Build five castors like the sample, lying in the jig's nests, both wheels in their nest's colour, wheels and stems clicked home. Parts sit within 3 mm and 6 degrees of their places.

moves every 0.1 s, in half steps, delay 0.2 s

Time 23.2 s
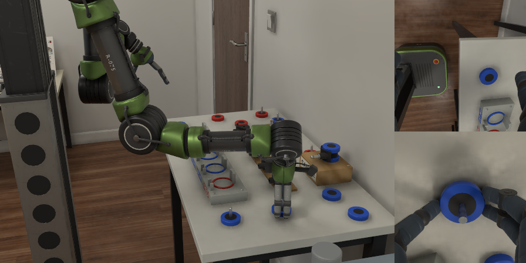C523 R551662508500600500486500401045t500470645i512532647m488532646e464604507 L448629685514599501598486511126t500575645i512426647m488426647e416606601

R451432571500490500500t500503500i500496500m500497500
R436442595500488500500t500503500i500497500m500498500
R425458610500486500500t500502500m500498500
R422468617500484502500t500502500m500499500
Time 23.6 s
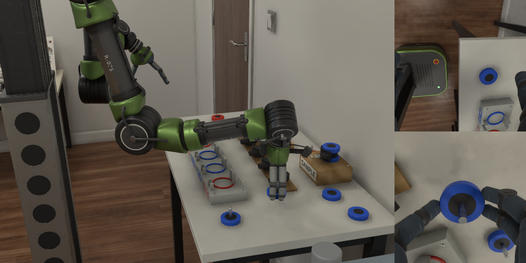C523 R547651515501600500489500401045t500469645i512532647m488532646e460605509 L448629685514599502598486511126t500575645i512426647m488426647e416606601

R420478619502480502500i500498500
R418484619502480502500t500502500m500499500
R418490619502480500500
R418494619500480500500t500501500
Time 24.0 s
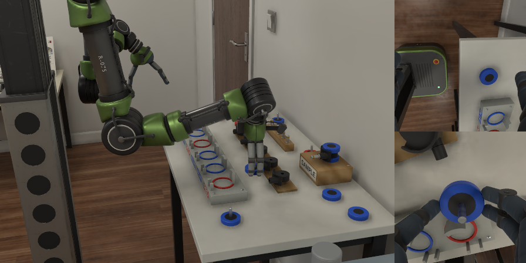C523 R534644536500600500499500400047t500469646i512532647m488532647e449607513 L448629685514599501598486511126t500575645i512426647m488426647e416606601

R419498621502480500500
R421498621502482502500
R420500617502486502500
R425500610502488502500m500499500
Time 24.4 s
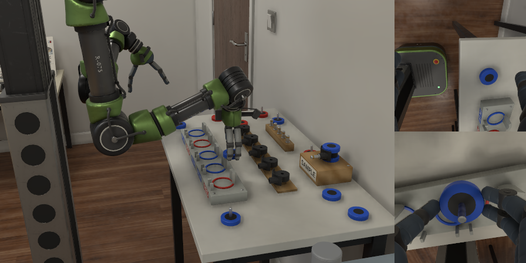C523 R520643558501600499511499401047t500468646i512532647m488532647e442608513 L448629685514599501598486511126t500575645i512426647m488426647e416606601

R441500588
R458498564502494500500
R476498535
R490500513
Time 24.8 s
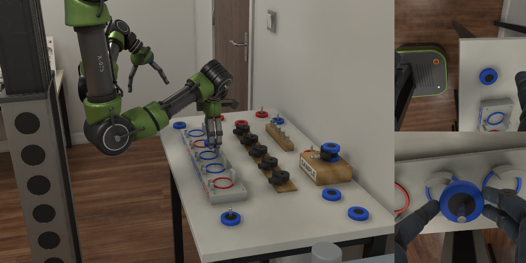C523 R507643577500600499519499402047t500468646i512532647m488532647e441608513 L448629685514599501598486511126t500575645i512426647m488426647e416606601

hold
R500500498
hold
R498502498
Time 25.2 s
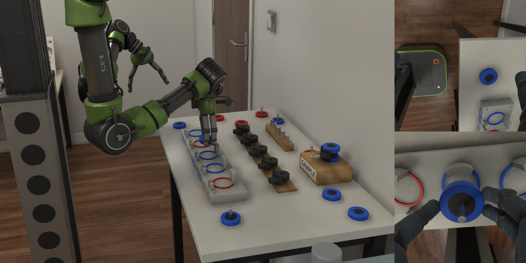C523 R504643582500600500521500402047t500468646i512532647m488532647e441608514 L448629685514599501598486511126t500575645i512426647m488426647e416606601

R498516500
R500534500
R502546500
R502550500
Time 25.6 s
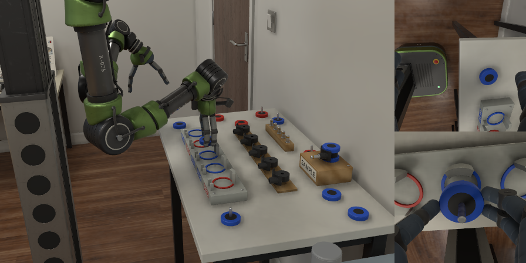C523 R504645582500600500521500402047t500468646i512532647m488532647e441608513 L448629685514599501598486511126t500575645i512426647m488426647e416606601

R502542498
R500532498
R498518498
hold
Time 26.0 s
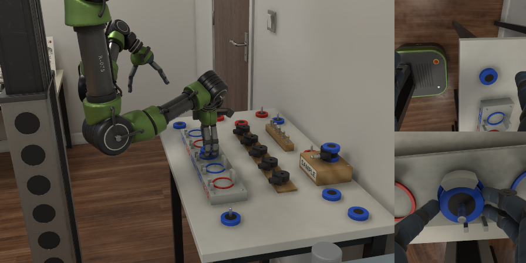C523 R505653582500600500521500402047t500468646i512532647m488532647e440608513 L448629685514599501598486511126t500575645i512426647m488426647e416606601

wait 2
Rt500501500i500499500m500499500
R500496498t500501500i500500501m500500501
Rt500498500i500502500m500502500
R500490500t500497500i500503500m500503500
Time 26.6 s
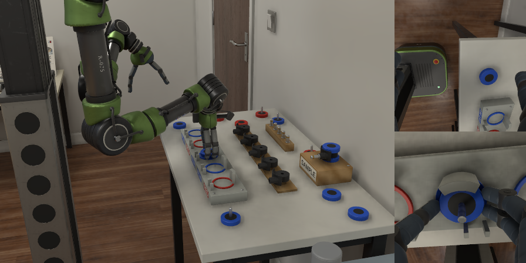C523 R504655582500600500521500402047t500468646i512532647m488532647e440608513 L448629685514599501598486511126t500575645i512426647m488426647e416606601

R498478500t500495500i500504499m500504499
R502464500500502498500t500491500i500508500m500508500
R518460502500506498500i500506500m500506500
R543466503500512500500i500504500m500504500
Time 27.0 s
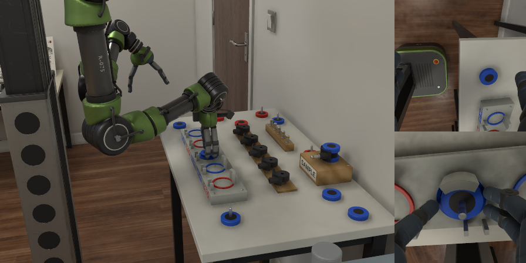C523 R505653582500600500521500402053t500465646i512535647m488535647e440608513 L448629685514599501598486511126t500575645i512426647m488426647e416606601

R582476508500520500500
R612486510500528498500
R633492513499538496500
R639498515499544496500
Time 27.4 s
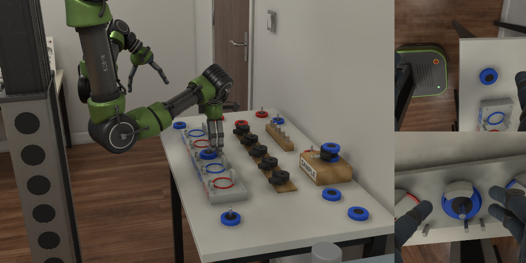C523 R511647583500600500514500401065t500458646i512541647m488541647e445607516 L448629685514599501598486511126t500575645i512426647m488426647e416606601

R641500514499552496500
R641502514499558496500
R641504514499560494500
R641506514499560494500
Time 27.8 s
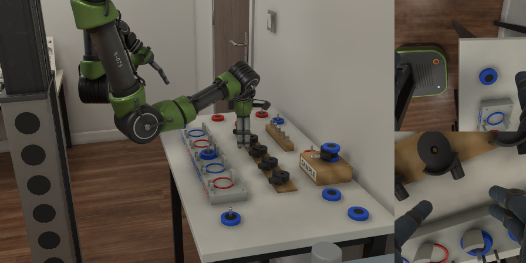C523 R536647585501600499488499401066t500458646i512541647m488541647e460604525 L448629685514599501598486511126t500575645i512426647m488426647e416606601

R641508514499556494500
R641506516499550494500
R637506515499542496500
R629506514499536496500
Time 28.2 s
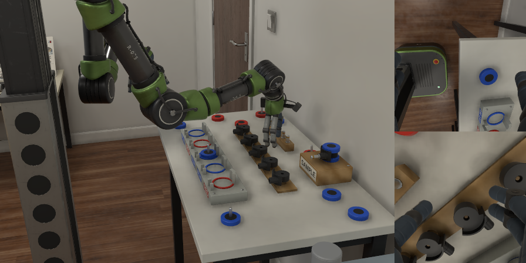C523 R562648588503600497453499412066t500458646i512541647m488541647e477597533 L448629685514599501598486511126t500575645i512426647m488426647e416606601

R602504509499526496500
R571502507499518496500
R537500503
hold
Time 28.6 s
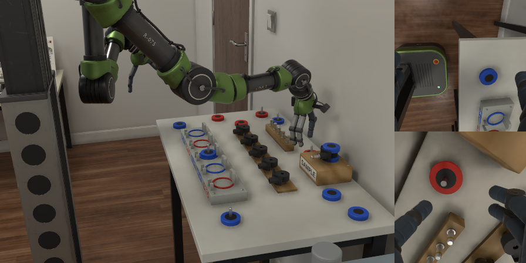C523 R586649590503600496434499425066t500458646i512541647m488541647e495583541 L448629685514599501598486511126t500575645i512426647m488426647e416606601

hold
hold
hold
R500516498
